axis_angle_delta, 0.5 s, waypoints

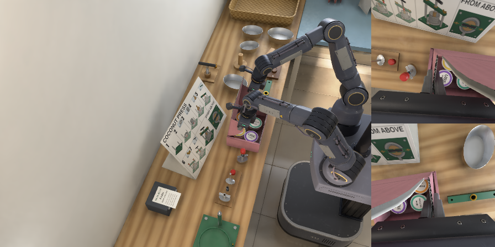R 530 -106 173, 21 -1 -98, -6 -100 -1, 2. L 530 108 174, 21 1 -98, 5 -100 0, 2. Base. Camera 355 976 1464, 27 -51 -81, -94 -34 -10

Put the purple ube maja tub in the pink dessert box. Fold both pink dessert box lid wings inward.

right position: -1.6 0.1 -1.3; rotation: 0.01 -1.00 0.00 10.3; gripper: 0.0
left position: -1.6 0.0 -1.3; rotation: 0.00 -1.00 0.01 10.3; gripper: 0.0
